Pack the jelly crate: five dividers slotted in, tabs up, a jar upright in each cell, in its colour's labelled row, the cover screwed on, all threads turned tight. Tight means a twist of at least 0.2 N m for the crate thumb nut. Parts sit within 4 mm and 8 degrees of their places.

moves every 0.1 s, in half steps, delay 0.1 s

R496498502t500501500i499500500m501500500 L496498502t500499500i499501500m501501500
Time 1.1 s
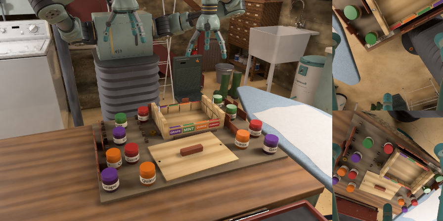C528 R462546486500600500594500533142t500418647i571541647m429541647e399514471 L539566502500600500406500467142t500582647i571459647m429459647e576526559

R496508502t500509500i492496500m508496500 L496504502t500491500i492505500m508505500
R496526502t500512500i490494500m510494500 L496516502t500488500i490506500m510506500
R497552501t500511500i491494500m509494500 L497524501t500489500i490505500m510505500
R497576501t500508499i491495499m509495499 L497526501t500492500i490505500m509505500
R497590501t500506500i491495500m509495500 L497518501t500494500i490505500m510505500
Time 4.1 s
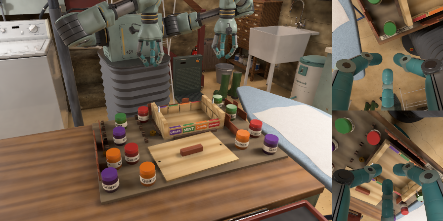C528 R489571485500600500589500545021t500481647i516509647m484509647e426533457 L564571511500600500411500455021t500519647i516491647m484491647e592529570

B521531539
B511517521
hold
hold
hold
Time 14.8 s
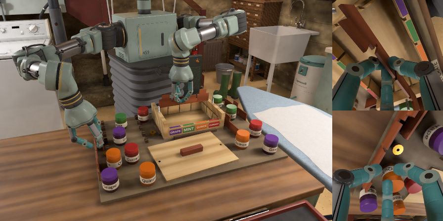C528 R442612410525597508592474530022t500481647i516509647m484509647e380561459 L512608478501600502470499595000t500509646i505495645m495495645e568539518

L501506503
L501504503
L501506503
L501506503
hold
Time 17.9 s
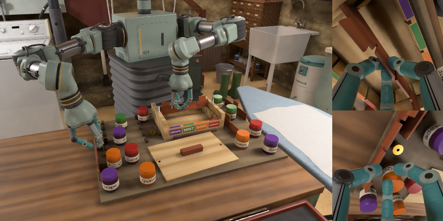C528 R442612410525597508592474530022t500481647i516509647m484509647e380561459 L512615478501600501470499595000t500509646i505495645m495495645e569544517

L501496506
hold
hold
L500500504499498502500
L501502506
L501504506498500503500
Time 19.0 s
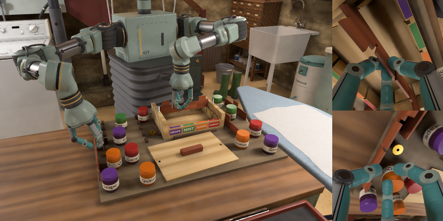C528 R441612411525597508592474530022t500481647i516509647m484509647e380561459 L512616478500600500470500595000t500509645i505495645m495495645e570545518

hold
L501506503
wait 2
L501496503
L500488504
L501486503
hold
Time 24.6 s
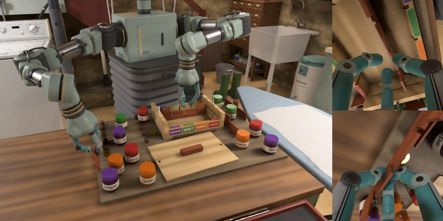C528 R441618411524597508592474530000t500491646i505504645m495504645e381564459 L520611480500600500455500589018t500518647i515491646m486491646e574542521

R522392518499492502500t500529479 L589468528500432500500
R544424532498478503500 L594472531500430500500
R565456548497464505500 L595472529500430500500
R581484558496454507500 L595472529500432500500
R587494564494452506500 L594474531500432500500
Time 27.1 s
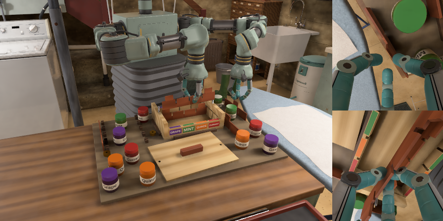C528 R525604469499600500469500595000t500491646i505504645m495504645e457548450 L577613497500600500406500465019t500518647i515491647m485491646e605549561

R496500502499500497500
hold
hold
R497498501500500500500
hold
L497498501
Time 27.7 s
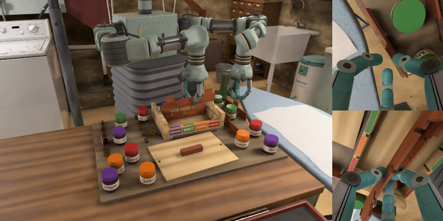C528 R525604470500600500469500595000t500491646i505504645m495504645e458549450 L577613496500600500406500465019t500518647i515491647m485491646e605549561

L496498500
hold
hold
hold
R497506501498500503500 Lt500501500i502500500m498499500
R497516501498500506500
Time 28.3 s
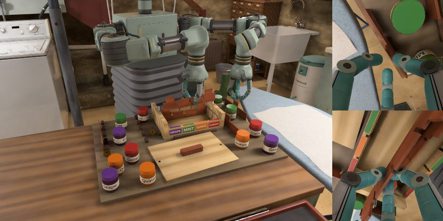C528 R525604470500600500469500595000t500491646i505504645m495504645e458549450 L576613496500600500406500465019t500518647i515491647m485491646e605549560

R497522501497500508500
R498522499497500508500 Lt500501500
R498514499
hold
hold
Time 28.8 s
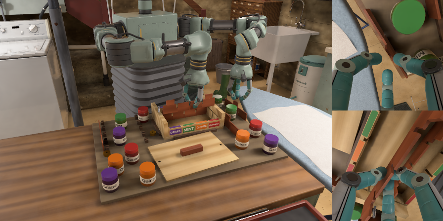C528 R525609469495600498469500595000t500491646i505504645m495504645e460550451 L576613496500600500406500465022t500519647i517491647m484490646e605549560

hold
hold
hold
R494498501
R493498500
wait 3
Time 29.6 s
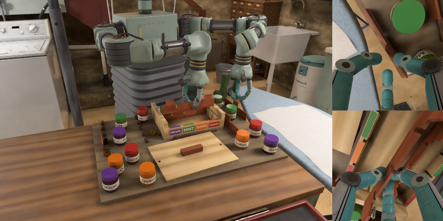C528 R525609469495600498469500595000t500491646i505504645m495504645e460550451 L576613496500600500406500465022t500519647i517491647m484490646e605549560

R499498502
R501500503499502502500
R501502503
R499504502
R497508501
R496512500
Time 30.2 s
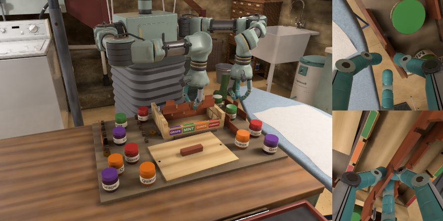C528 R525610469494600498469500595000t500491646i505504645m495504645e461551452 L576613496500600500406500465022t500519647i517491647m484490646e605549560

hold
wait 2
R498496503
R498496503501500498500
hold
hold
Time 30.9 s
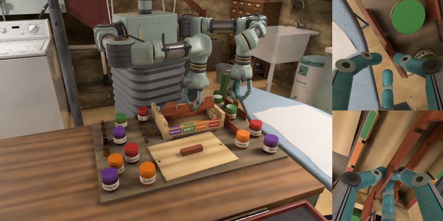C528 R525611469494600498469500595000t500491646i505504645m495504645e461552451 L576613496500600500406500465022t500519647i517491647m484490646e605549560

R497504501
R497512501
R497520501
R497520501
R497516501
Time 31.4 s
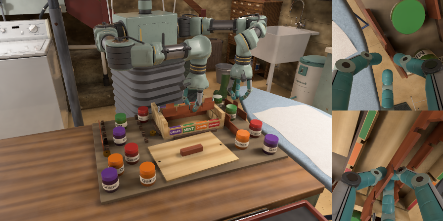C528 R525613469495600498469500595000t500491646i505504645m495504645e460553451 L576613496500600500406500465022t500519647i517491647m484490646e605549560

R497510501
R496508502
R496506502
R497506501
R499506502
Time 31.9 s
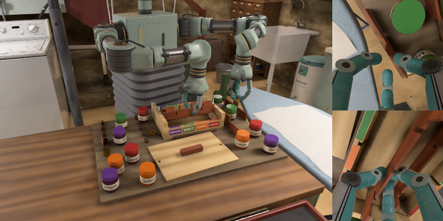C528 R525617469494600498469500595000t500491646i505504645m495504645e460556451 L576613496500600500406500465022t500519647i517491647m484490646e605549560

hold
hold
R497498501
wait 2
R497504501 L496514500
R497512501 L494530498
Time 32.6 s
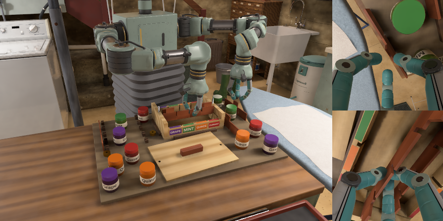C528 R525618469495600498469500595000t500491646i505504645m495504645e461556451 L576613496500600500406500465022t500519647i517491647m484490646e605549560

R497520501 L494540501
R497522501 L497536501e500534496
R496522500 L496522502
R494520501499500497500
R496518502
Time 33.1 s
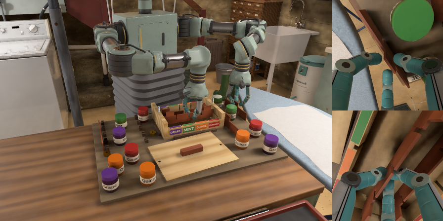C528 R525622469494600498469500595000t500491646i505504645m495504645e461559451 L576621496500600500406500465022t500519647i517491647m483490646e605554560

R496516502 L497498501
R496510502
hold
hold
Rt500523485i474484477m526484477 Lt500496500i496502500m503502500
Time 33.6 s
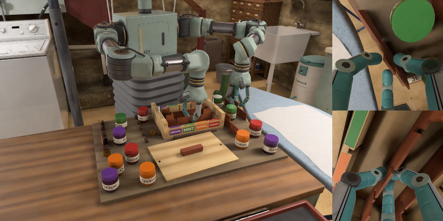C528 R525626469496600498469500595000t500491646i505504645m495504645e460562451 L576621496500600500406500465022t500519647i517491647m483490646e605554560

R497496501t500508496i490494494m510494494 L497496501498502499500t500495500
Rt500499500i501500500m499500500 Lt500495500i495502500m503502500
Rt500498500i502501500m498501500 Lt500495500i495502500m504502500
Rt500497499i502501499m498501499 Lt500495500i495502500
R497494501t500497499i503501499m497502499 Lt500495500i495503500m504502500
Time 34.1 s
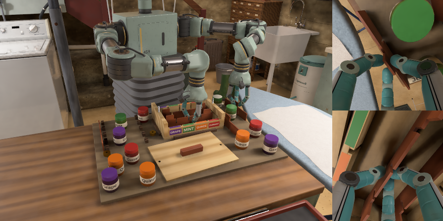C528 R525625469496600498469500595004t500488647i507506646m493506646e460561451 L576621496500600499406500466011t500513647i511493647m487493646e605554560

R499478502t500494500i506503500m494503500 Lt500499500i495503500m504502501
R497454501i506502501m493502501 L498494503i495504499m504503500
R496422502t500498500i505502501 L498474503t500497499i498502499m501501500
R491400499t500500501i503501501 L496448502500498500500t500485493i485510489m514509490
R474394496500506500500 L494414498t500474484i474516477m526516478
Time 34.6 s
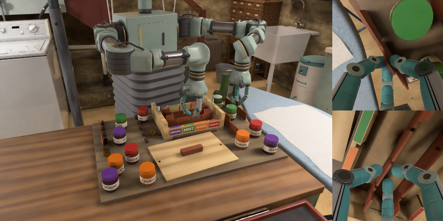C528 R525617469496600498469501595017t500482646i514508646m486508646e460557451 L576619496500600499406500466004t500512648i507495647m491494647e606554560

R455408488500516500500 L489398498502494501500t500468477i467521466m533520467
R435436483500530500500 L484408495500478500500m531519469
R426464479501542498500 L475434491501458498500
R413488476501548498500e420518480 L465460488501434498500
R406502474501550498500 L457470482500416500500t500471479
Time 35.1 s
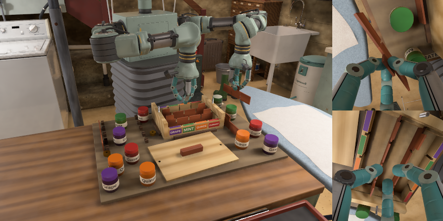C528 R514601466496600499488501599018t500483647i514509646m486508646e450546448 L573601495501600499413500451000t500508646i504495645m494495645e604543559

R398508471500552500500 L451474481500404500500
R397508473500552500500 L448476481500400500500
R396508474500552500500 L447474483500400500500
R397508473501550498500 L448476481500400500500
R398510471501550498500 L448476481500400500500
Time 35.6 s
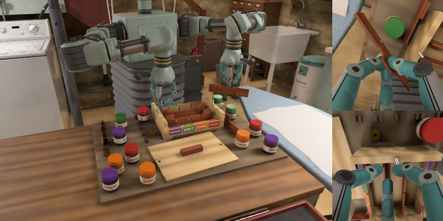C528 R491603460497600500528500596018t500483647i514509646m486508646e427552446 L563596491501600500469500405000t500508646i504495645m494495645e600544551

R398510471500552500500 L449476480500398500500
R398510474500552500500 L449474480499398502500
R398508474498552499500 L448474481499398502500e469516452
R398508474498550499500 L448476481500400500500e465518450
R398508474497550501500 L448476481500400500500
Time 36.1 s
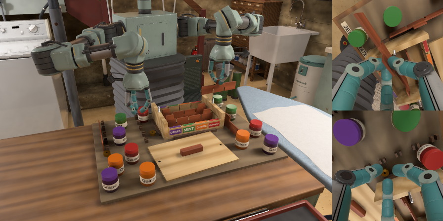C528 R468606453499600501563500577018t500483647i514509646m486508646e402556449 L551590486500600500545500411000t500508646i504495645m494495645e594545541

R398510474499550502500 L451476481498400499500
R398510474500550500500 L450476482498398499500
R398514474498548499500 L451476484500398500500e463496460
R401518473498546499500 L450476482499398502500e462490462
R423522480497540501500 L452478482499400502500e461484464
